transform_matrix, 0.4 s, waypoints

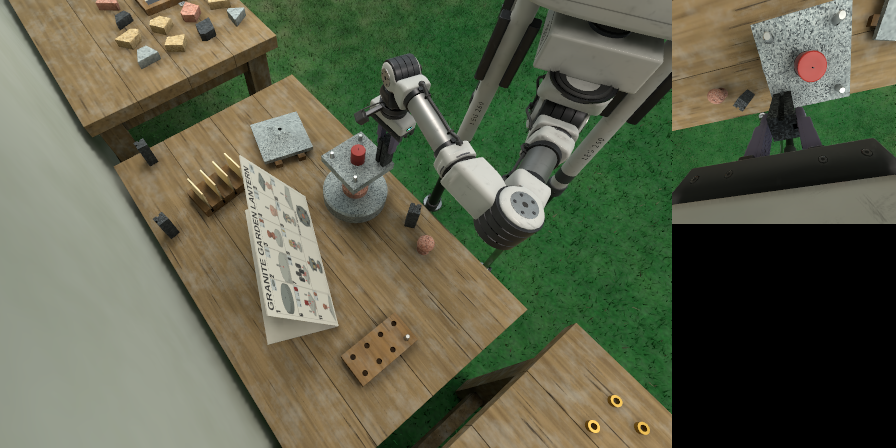R 363 -346 265, 0 -1 -100, -48 -87 1, 32. Base. Camera 1000 -212 1042, -42 -18 -89, -40 92 0
matrix: 0.875 -0.484 0.002 0.363 -0.484 -0.875 -0.012 -0.346 0.008 0.010 -1.000 0.265; gripper: 0.032
base: 0.000 0.000 0.000

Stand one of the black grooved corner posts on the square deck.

matrix: 0.875 -0.484 0.002 0.363 -0.484 -0.875 -0.012 -0.346 0.007 0.010 -1.000 0.256; gripper: 0.000
